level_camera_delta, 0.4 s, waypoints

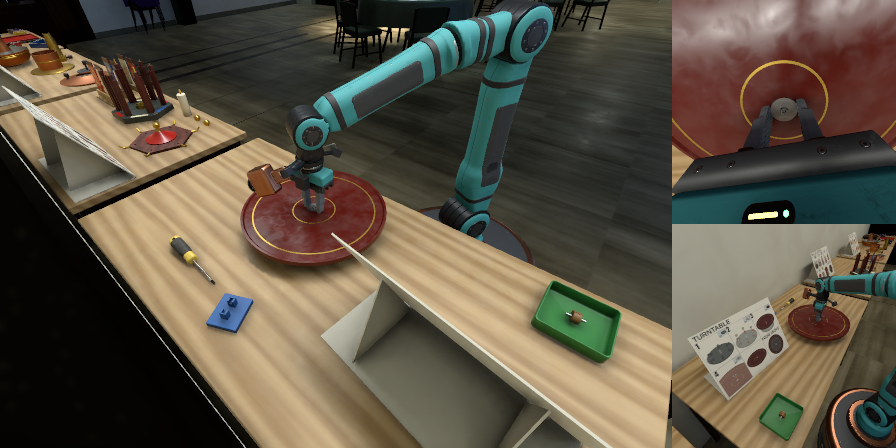R -73 540 682, 0 100 0, 80 0 -60, 35. Base. Camera 603, -1 67 74, 100 2 0

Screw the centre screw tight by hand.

R500501500500619500494 B500500500
